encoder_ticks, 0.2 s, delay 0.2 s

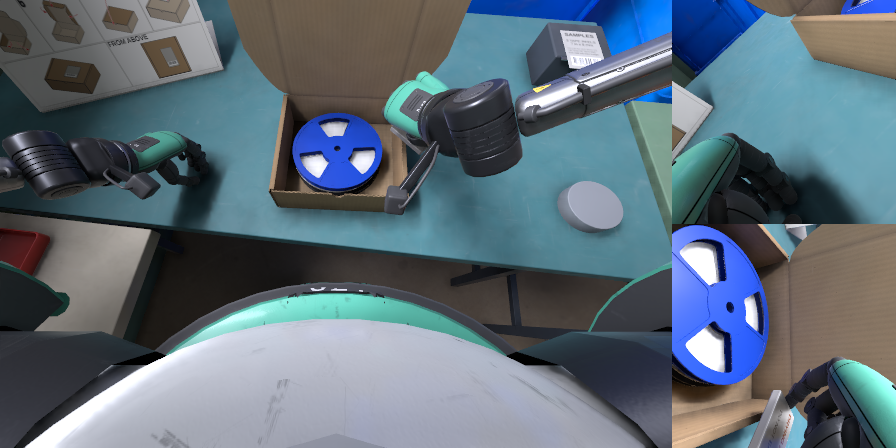R joints -48 139 40 144 31 -66 68, 408 -134 110, 37 -42 -83, 74 67 -1, 44, tips 15 7 125, 15 86 126, 6 45 63, -10 43 56, -22 42 51. L joints 26 97 -54 132 39 -25 48, 379 282 12, 3 -6 -100, -94 34 -5, 10, tips 16 -37 121, 20 -61 124, 4 -64 124, -13 -68 121, -27 -70 109. Torso joints 240. Base. Head 0 63. Camera 112 -1 464, 34 0 -94, 0 -100 0
1500,3632,2502,3684,2396,1297,2822,44,15,7,125,15,86,126,6,45,63,-10,43,56,-22,42,51,2344,3151,1432,3549,2489,1765,2597,10,16,-37,121,20,-61,124,4,-64,124,-13,-68,121,-27,-70,109,240,0,0,2048,2049,2765

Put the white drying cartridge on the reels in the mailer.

1422,3711,2618,3633,2456,1232,2826,28,16,31,122,16,62,123,6,44,64,-10,42,56,-21,41,52,2339,3141,1426,3539,2482,1763,2597,24,16,-28,124,21,-67,126,4,-66,125,-13,-67,122,-27,-70,109,236,0,0,2048,2049,2765
